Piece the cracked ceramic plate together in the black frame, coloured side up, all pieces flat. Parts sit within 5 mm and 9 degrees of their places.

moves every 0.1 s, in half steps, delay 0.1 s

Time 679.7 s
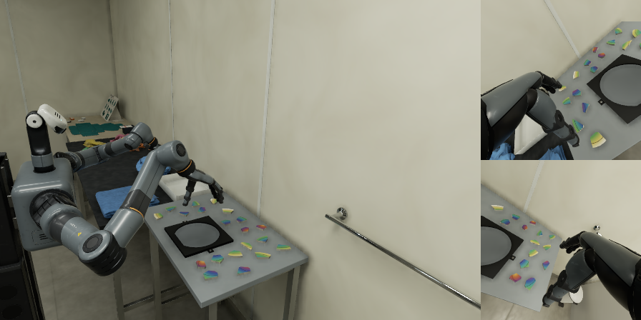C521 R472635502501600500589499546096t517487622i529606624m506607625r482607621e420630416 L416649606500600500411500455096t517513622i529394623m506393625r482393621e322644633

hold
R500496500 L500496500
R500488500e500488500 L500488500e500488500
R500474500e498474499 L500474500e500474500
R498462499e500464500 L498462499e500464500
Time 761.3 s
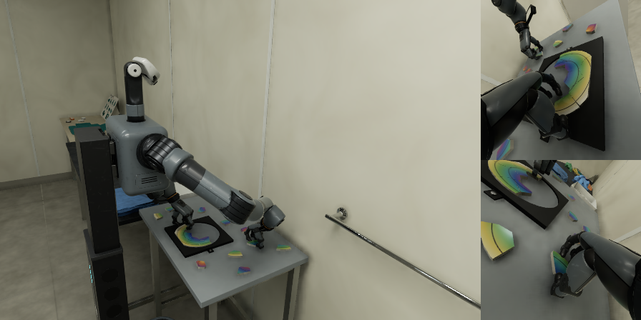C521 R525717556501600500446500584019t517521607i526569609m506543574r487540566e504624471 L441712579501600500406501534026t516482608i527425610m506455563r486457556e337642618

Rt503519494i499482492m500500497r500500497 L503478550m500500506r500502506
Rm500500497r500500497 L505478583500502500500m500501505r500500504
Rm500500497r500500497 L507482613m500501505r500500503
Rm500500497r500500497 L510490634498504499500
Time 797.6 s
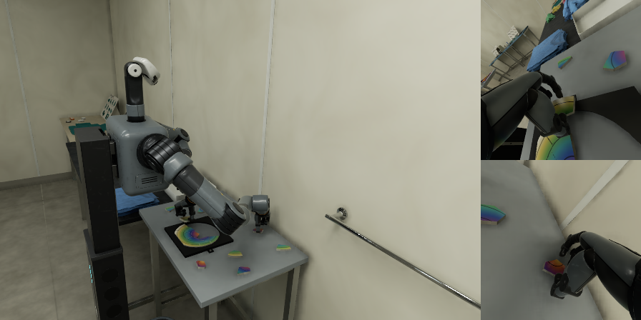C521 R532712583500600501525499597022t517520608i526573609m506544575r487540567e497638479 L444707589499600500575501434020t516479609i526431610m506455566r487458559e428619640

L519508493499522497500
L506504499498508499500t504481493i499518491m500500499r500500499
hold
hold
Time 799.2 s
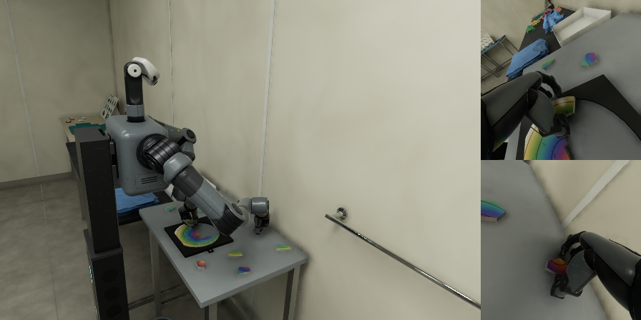C521 R532715583500600501526499597022t517520608i526573609m506544575r487540567e496640480 L449710587514599508564497423019t516479609i526431610m506455564r486457556e435618634

L497512501500498500500
L496510499500496500500
R498500499 L491506499500494500500
L491502499500492500500
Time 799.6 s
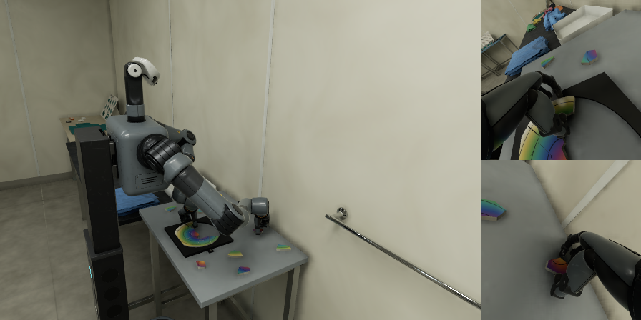C521 R532715583500600501526499597022t517520608i526573609m506544575r487540567e496640480 L449713587514599508565497424019t516479609i526431610m506455564r486457556e435620633

L493500500500494500500
hold
hold
hold
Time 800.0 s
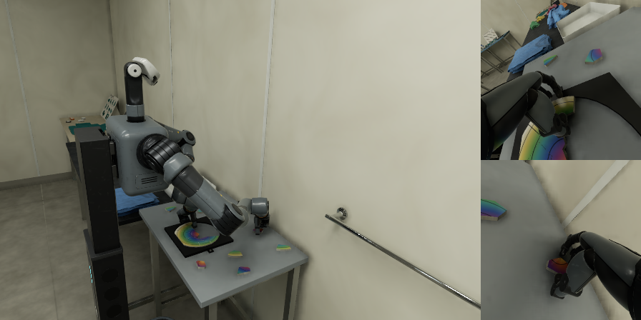C521 R531716583500600501526499597022t517520608i526573609m506544575r487540567e496640480 L448713587513599509568497427020t516479609i526431610m506455564r486457556e434620633

hold
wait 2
Le511490495
L500500500e528472487
Le539456481
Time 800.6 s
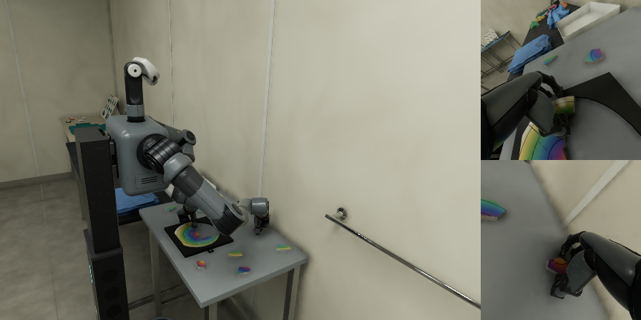C521 R531716583500600501526499597022t517520608i526573609m506544575r487540567e496640480 L447713587513599509568497427020t516479609i526431610m506455564r486457556e435620633

Le541454474
Rt500503500i500497500 Lt504484495i499515493e537458474
R499500502t500505500i499495500 L500502500t501495499i499505498
R501502503i499495500 L499504502t500501500i500499500e508494491
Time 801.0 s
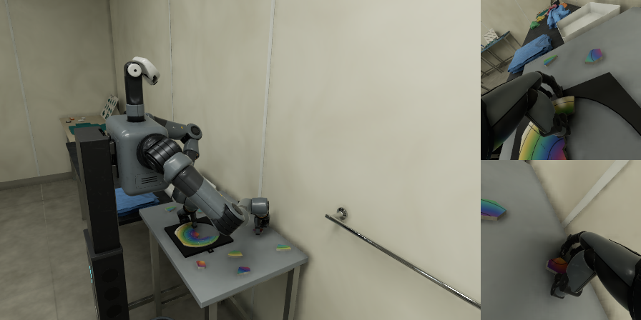C521 R532716583500600501526499597020t517521608i526571609m506544575r487540567e496639480 L448713587513599509568497427020t516479609i526431610m506455564r486457556e443611628

Ri499495500 Lt500502500e502500497
R499500502t501500499i500497498 Lt500503500i500497500
Rt501502499i500496498m500500498r500500498 Lt500503500i500497500
Rt501504499i500496498 L502500501t500504500i500496500
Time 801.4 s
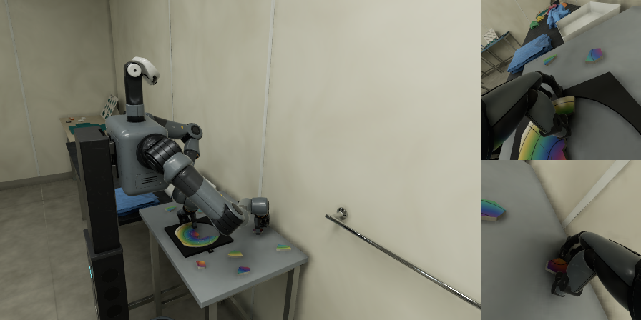C521 R532716583500600501526499597017t517522607i526567609m506544575r487540567e496640480 L447714587513599509568497427023t517481608i526429609m506455564r486457556e444610627

Rm500500497r500500498 L500492500t500502500
Ri500495499r500500498 L501482498500498500500t499500500i500497500
Rt501505498m500500498 L502478497500494500500t500498500m500501504r500501504
Ri500494498m500500498r500500498 L503480492500486500500m500501507r500502506
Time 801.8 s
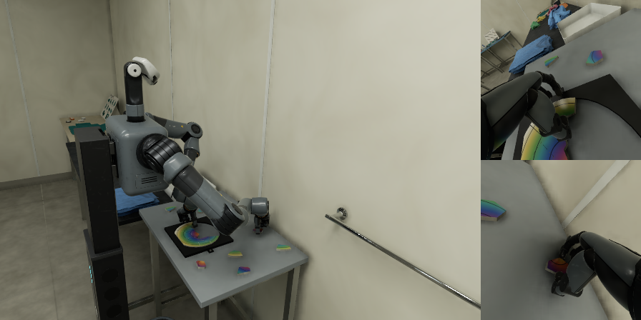C521 R532715583500600501526499597016t517523608i526568609m506544572r487540564e496640480 L447711587513599509569497428027t516484608i527425609m506455564r486458557e444609628

L508480481500466500500m500501507r500502507
Rt501506498i499493497 L512478467499442502500t501499499i500501499m500500506r500501505
L517482456498420503500m500500504r500500504
Rt501507498i499492497m500500499r500501499 L520490448496406502500i500501500m500500503
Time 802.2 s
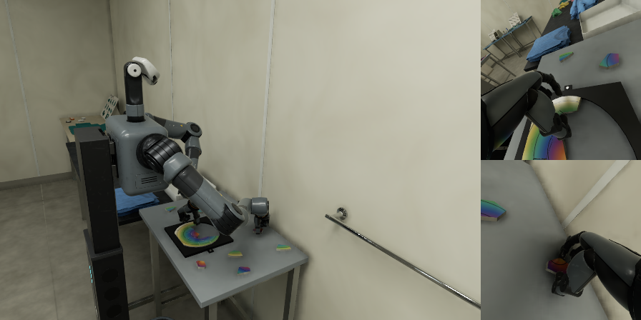C521 R531715583500600501526499597016t517524608i526568609m506544570r487540562e496640480 L449707583511599512585497447025t517482608i527425609m506457572r487460564e443609629

Rt502508497i499491496m500500498r500501498 L520496444496398502500e481528511
L520498444496396502500r500500501e476526515
R500502500t502509497i499490496 L522500445496396499500e468526522
L522502445497396498500e461524529
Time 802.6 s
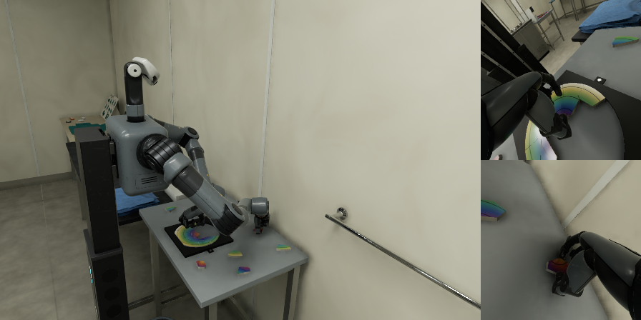C521 R532715583500600501526499597015t516524608i526568609m506544568r487541561e496640480 L453706570498599513596498526024t517482607i526426609m506457574r487460566e439615631

Rt502511496i499489495m500500499r500500499 L519500446497396498500e456522533
L519500446495396497500e451520534
Rt503512496i499488495 L519502446495396497500e448518535
L519502446496396495500
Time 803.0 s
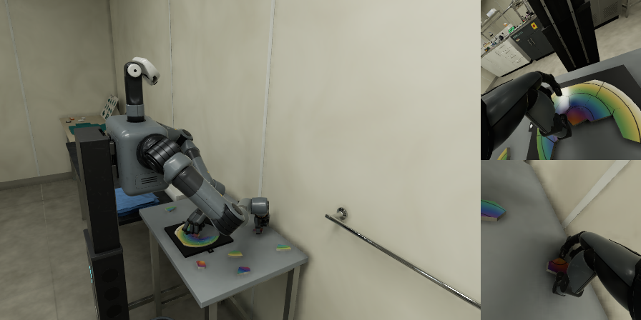C521 R531715583500600501526499597015t515524608i526568609m506544567r487541560e496640480 L456706559492599508559498581024t517482607i526426609m506457574r487460567e430620637

Rt504513495i499486494m500501499r500501499 L515502448499402494500
L513500448497408493500e431552510
L513500448497410493500e408588490
Rt504515495i499485493m500500499r500500499 L511498447499410494500
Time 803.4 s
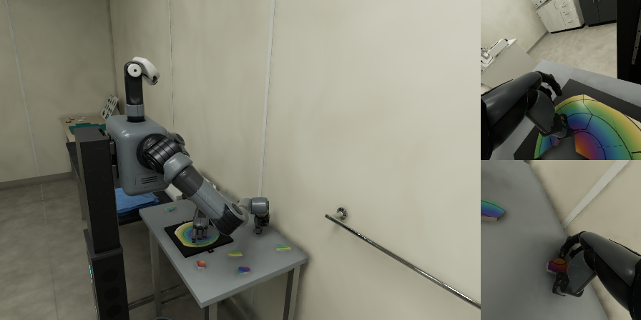C521 R532715583500600501526499597016t516524608i526568609m506545566r487542559e496640480 L461706546492600500482498598024t517482607i526426609m506457574r487460567e419627641

R500498500 L512500446502406494500
R500490500t505516494i499484492m500500498r500500499 L514500442503400492500
R498480499500498500500 L515500441503396492500
R491472496500496500500t505518493i499483492r500500499 L517498439504396493500
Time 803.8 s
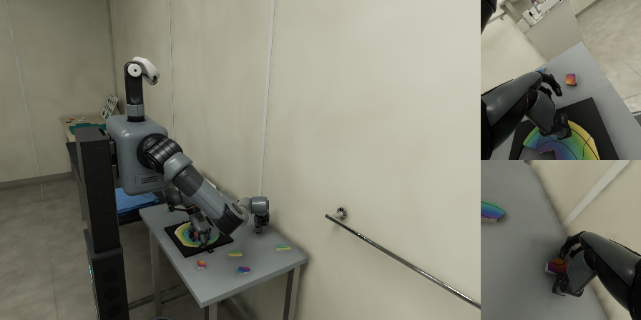C521 R531714583500600501526499597015t516524608i526567609m506545565r487542558e496639480 L464706535495600496422499563024t517482607i526426609m506457574r487460567e397651628

R472470491500490500500 L515500438506396494500e452560338
R443470484500480500500 L515502438508396496500e485534341
R414474474500468500500 L517504442506402494500e503514348
R387484468500460500500 L514510450505418496500e521500375
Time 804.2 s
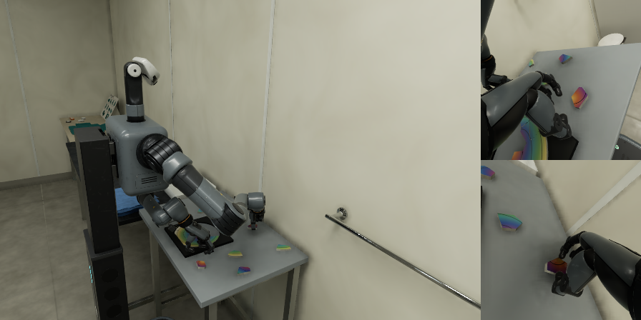C521 R523708581500600501515499599015t517524609i526567609m506545564r487542557e497637475 L468707523499600498400499491024t517482607i526426609m506457574r487460567e385665595

R368496463500454500500 L509516461504440498500e537492419
R363500464500452500500 L506516477504464498500e535492461
R363502464499452502500 L503512492501484498500e522496486
R365502465499452502500 L502506501500494500500
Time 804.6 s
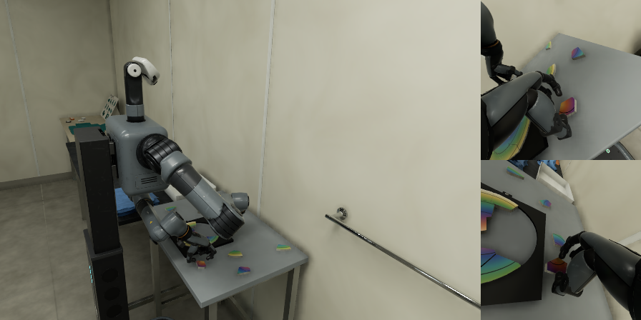C521 R495707573501600502482498598015t517524609i526567609m506545564r487542557e496633465 L470711516501600500411501454024t517482607i526426609m506457574r487460567e390664576

R373502466499454502500 L500500500
R390506470499462502500
R420510476499472502500
R452510485499482502500t504518491m500500499r500501499
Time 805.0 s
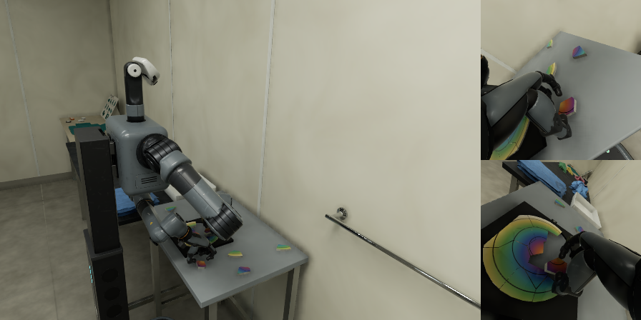C521 R470707566500600501454499589015t517524609i526567609m506545564r487542557e495632462 L470711516501600500412501452024t517482607i526426609m506457574r487460567e391664576

R479508496
R494504501
hold
hold
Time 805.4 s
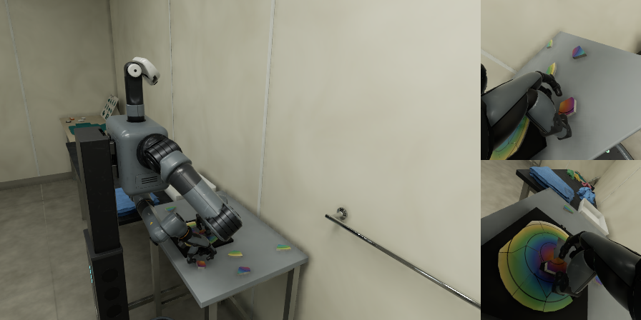C521 R466709565499600501449499586015t517524608i526567610m506545563r486543556e494633462 L470711516501600500412501453024t517482607i526426609m506457574r487460567e391664576

hold
R500500500
L500500500
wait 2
R500500500501502498500 L498504499e506500506
R500502500503508499500 L498508499e512500511
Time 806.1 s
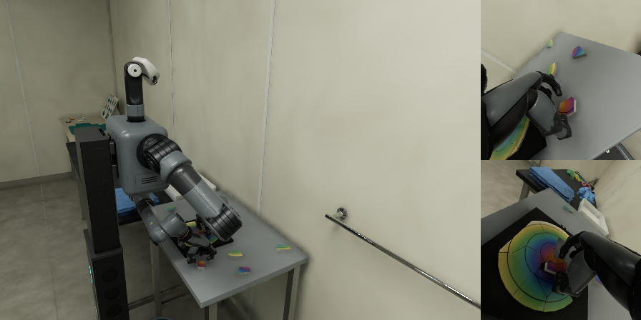C521 R466709565499600501449499586015t517525608i526567610m506545563r486543556e494633462 L470711516501600500412501453024t517482607i526426609m506457574r487460567e391664576

R500502500507518500500 L500510500500502500500e514498512
R502504501508524498500 L500510500e514498512
R500508500507520497500 L498510499e515498510
R500510500507514497500 L500508500e513500509
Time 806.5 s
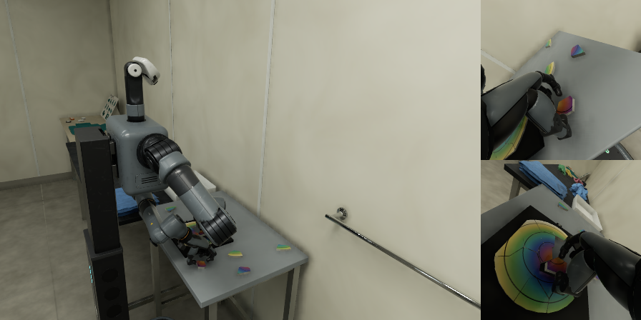C521 R466709565500600505459495591015t517525608i526567610m506545563r486543556e489636458 L470713516501600500412501453024t517482607i526426609m506457574r487460567e394664578

R500512500 Le508500506
R500512500
R501508498 L500500500
R498504496
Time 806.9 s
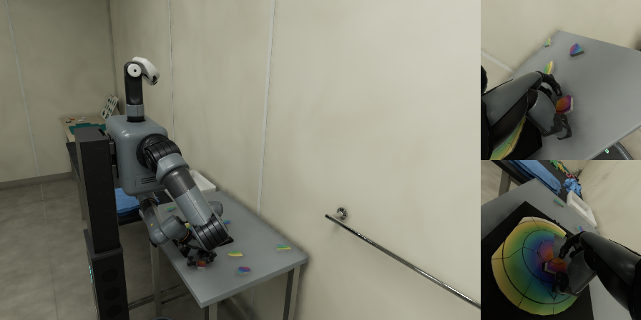C521 R466711566501600508465493593015t517525608i526567610m506545563r486543556e484638456 L470714516501600500412501453024t517482607i526426609m506457574r487460567e396664579

R496502492
R495502489
Rt503517492i499482489
R499500497
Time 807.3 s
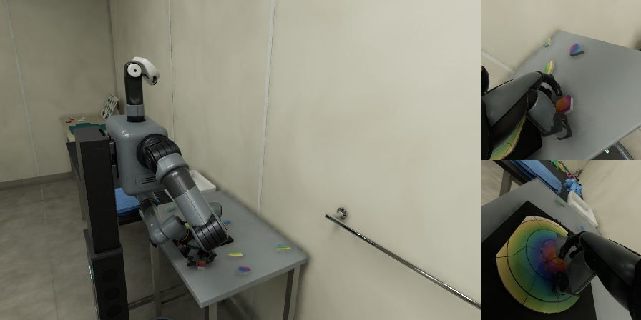C521 R465712564501600508465493593015t517525608i526567610m506545563r486543556e484638455 L470714516501600500412501453024t517482607i526426609m506457574r487460567e396664579

hold
hold
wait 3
Rt501509497i499490495 L500502500t500495500i499505500
R502502501t501500500i500499500 L499502502
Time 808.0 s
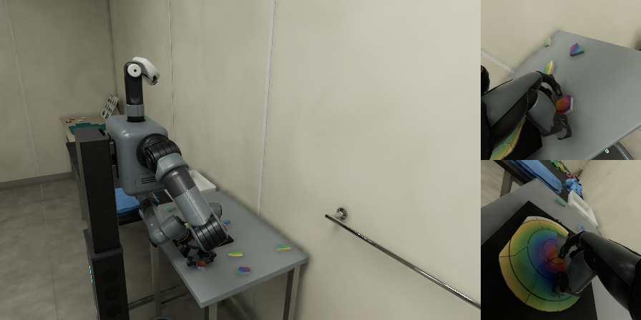C521 R465712564502600508465493593015t517525608i526567610m506545563r486543556e484638455 L470714516501600500412501453024t517482607i526426609m506457574r487460567e396664579

Rt500499500i500501500 Li499505500
Rt500498500i500502500 Lt500498500i499505500
Rt499497501i500503500 L500500500500498500500i499505500
R500500500t499496501i500504500 Lt500498500i499505500
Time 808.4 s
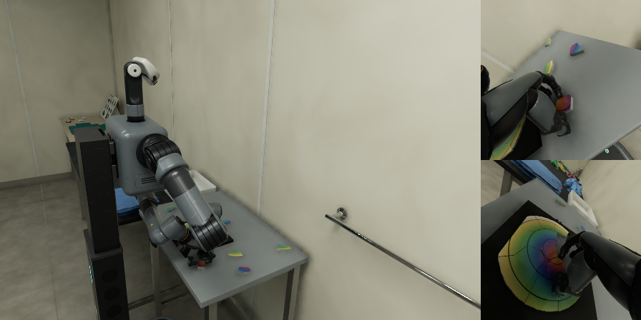C521 R465712564502600508465493593016t517524608i526568610m506545563r486543556e484638455 L469715516501600500412501453016t517477607i526432609m506457574r487460567e395664579

R500492500500498500500t500492500i501507499m500499504r500498504 Li500503498
R501486498t500491500m500499507r500497506 Lt501492498i499508496m500500498r500500498
R505482496500502500500t501496500i500503499m500499508r500497507 Lt501494498i499506497m500500497r500500497
R513480492499508502500t501500500m500500506r500499506 Lt501492497i499509496m500500497
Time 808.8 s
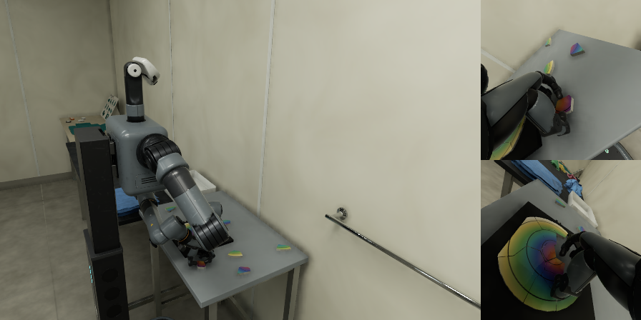C521 R465711564502600508464493593026t517517608i527575610m506544567r487541560e485637455 L469715516501600500412501453014t517476608i526434609m506457574r487460566e395664579

R534482474499518502500t500502500m500500504r500500504 Lt502491497i499510496m500500497r500500497
R559484458497528501500 Lm500500497r500500497
R583490440496538502500m500500502r500500501 Lt502490496i499511495
R598496428496544502500r500500501
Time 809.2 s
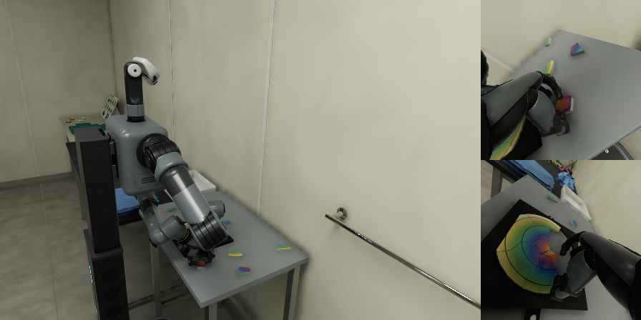C521 R473707559502600506476494597026t517517608i527576609m506543574r487540566e483633449 L469715516501600500412501453014t516476608i526434609m506456570r487460562e395664579

R603500424496548502500 Lt502489496i499512495m500499498r500499498
R602504426496548502500
R591512436496542502500 L500494500t503488495i499513494
R573520448496534502500 L500486500500502500500
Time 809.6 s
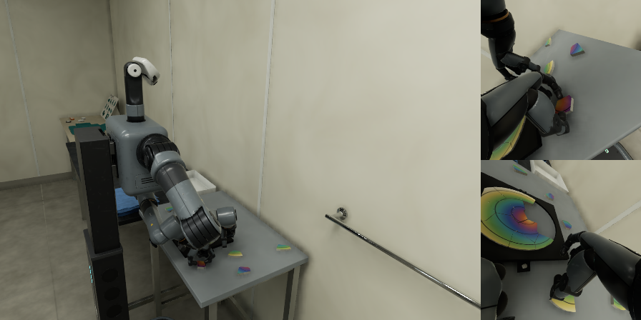C521 R494707543500600503510497599026t517517608i527576609m506543575r487540567e478623438 L469714516501600500412501453014t516476608i526434609m506456568r487459560e395664579

R547524466497522501500 L503478502500506500500t503486495i499514493m500500499e508500513
R524524482498512499500 L508476506500514500500e518498527
R508514496 L519474515500536500500t503485494i499516492m500500499r500499499e524496554
R502504501 L531476525500560500500e528492584
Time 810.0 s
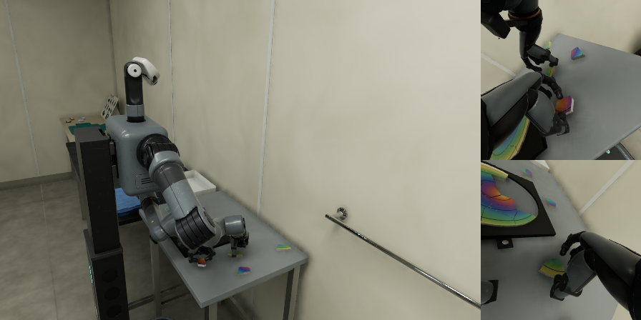C521 R505712535499600501527499596026t517517608i527576609m506543575r487540567e475623436 L470711516501600500410501457014t516476608i526434610m506455567r487459560e397664582

L538482540500582500500t504484493m500500499r500499498e533482616
L538490552499598502500t504483493i499517491e541466638
L529494560497606501500e547444649
L519496565497608501500t505482492i499518490m500500498e558416647
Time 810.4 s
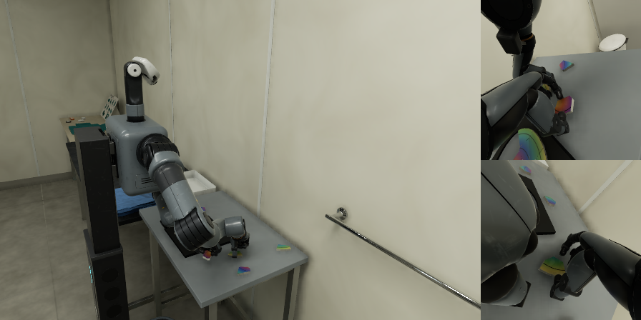C521 R505712535500600501527499596026t517517608i527576609m506543575r487540567e475623436 L477707524500600500401500512014t516476608i526434610m506455566r486457558e405660604

L506498571498608499500e571386639
L497496573498604499500
L491496568499586502500
L487496556499568502500
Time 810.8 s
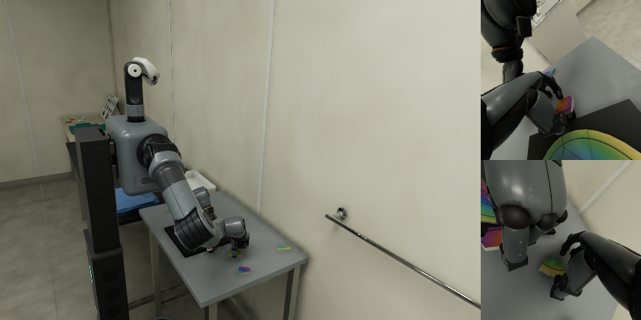C521 R505712535500600501527499596026t517517608i527576609m506543575r487540567e475623436 L479707538501600500439500579014t516476609i526434610m506455564r486457557e419637632

L482500548499560502500
L481500550501556503500e580362495
L482500553501552503500e555398489
L480500552502548501500e509462504
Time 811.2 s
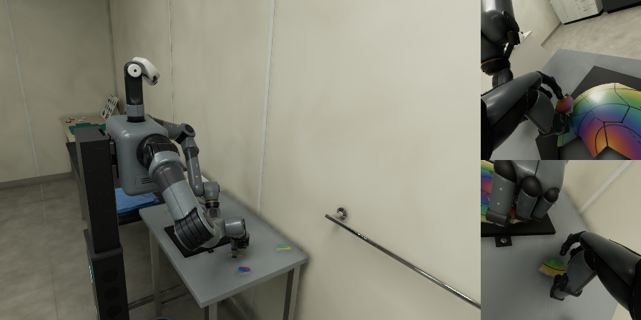C521 R505712535500600501527499596026t517517608i527576609m506543575r487540567e475623436 L475707549501600500482500598014t516476609i526434610m506456564r486457557e435610638

L473500547501548503500e472520520
L467502550501552503500e457542524
L460506560499558502500e460538521
L457508565501562503500
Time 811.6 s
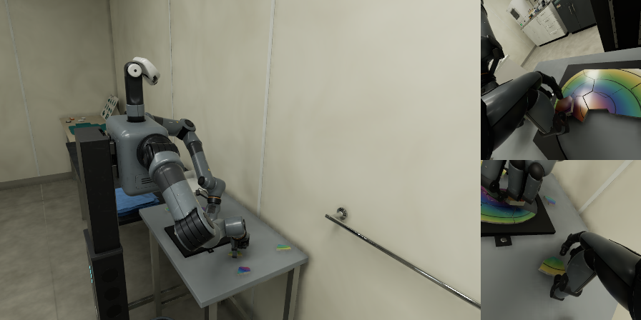C521 R505712535500600501527499596026t517517608i527576609m506543575r487540567e475623436 L470707560501600500518500598014t516476609i526434610m506456564r486457557e432609641

L466510547501546503500
L481510526502526501500
L491508511
hold
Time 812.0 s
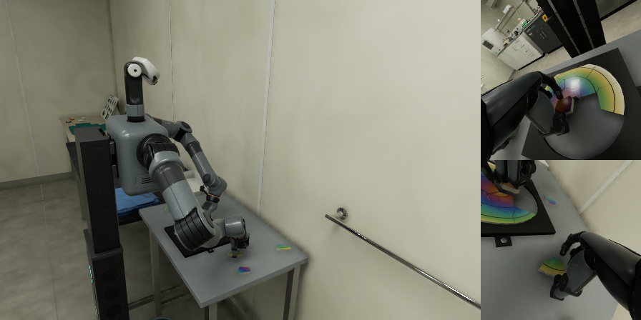C521 R505712535500600501527499596026t517517608i527576609m506543575r487540567e475623436 L464708570501600499549500587014t516476609i526434610m506456564r486457557e428611643

hold
Lt505481491r500500499
hold
hold
hold
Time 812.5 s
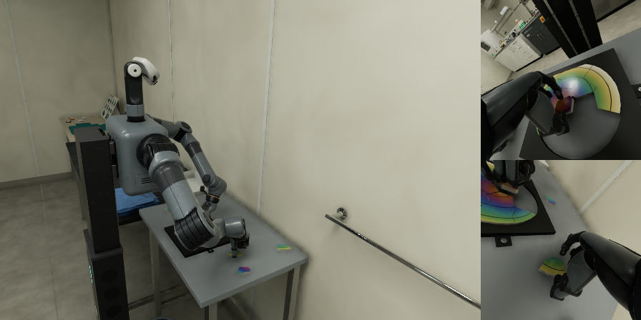C521 R505712535500600501527499596026t517517608i527576609m506543575r487540567e475623436 L464709571500600500550500587014t516475608i526434610m506456564r486457557e428611643

R499504502 L500500500502496504500
R499508502 L500504500506490506500
R500510500 L500508500506490506500
R500510500 L500510500504492505500
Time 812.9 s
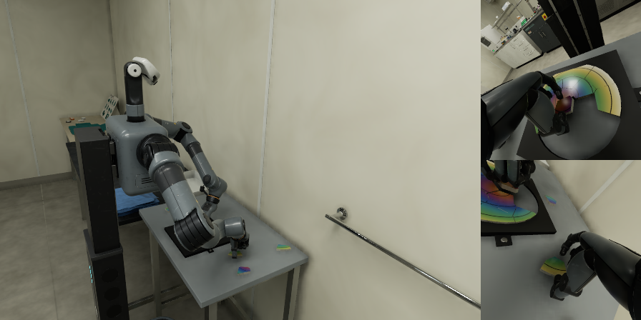C521 R505713535500600501527499596026t517517608i527576609m506543575r487540567e475624436 L463709571497600502546499589014t516475608i526434610m506456564r486457556e429611643

R500510500 L500510500
R499508502 L498510499
L498510499
L497508498
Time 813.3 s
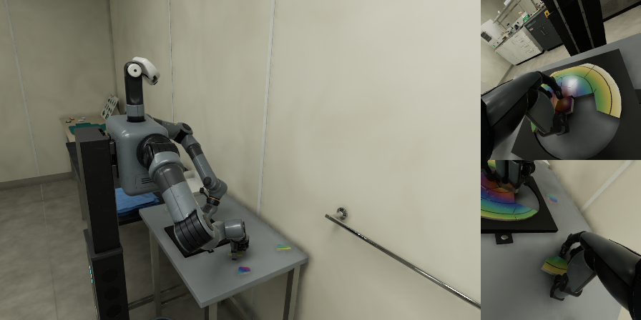C521 R505715535500600501527499596026t517517608i527576609m506543575r487540567e474626437 L463712570495600503544499590014t516475608i526434610m506456564r486457556e429613642

L496504495
L497502493
L499500494
hold
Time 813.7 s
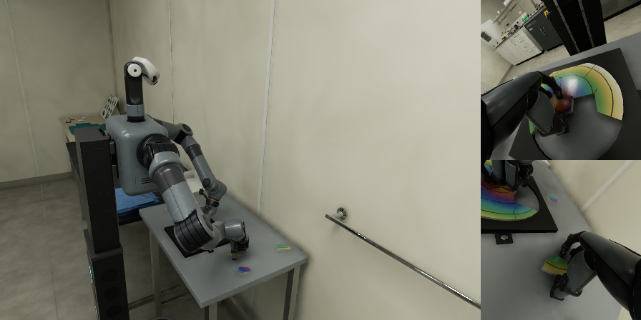C521 R505715535500600501527499596026t517517608i527576609m506543575r487540567e474626437 L463713570496600503544499590014t516475608i526434610m506456564r486457556e429614641

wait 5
R499500497t500505500i499495500 L500502500t503490496i499510495
R499502497 L499502502t500501500i500501500
Ri499495500 Li500499500
Rt500502500i499495500 Lt500502500i500498500
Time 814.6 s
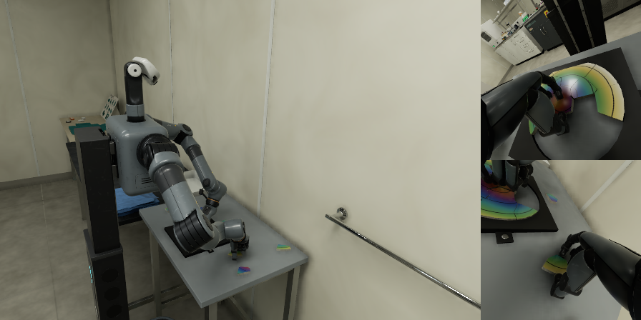C521 R505715535500600501527499596021t517521608i526572609m506543575r487540567e474626437 L463713569496600503544499590014t516476609i526434610m506456564r486457556e429614641

Rt500497499i500499499 Lt500503500i500497500
Rt501501499i500497498m500500499r500500499 L500498500t500503500i500496500
Rm500500498r500500498 L500492500i500495500
Rt501504499i500496499 L500484500i500496500m500500502r500501502
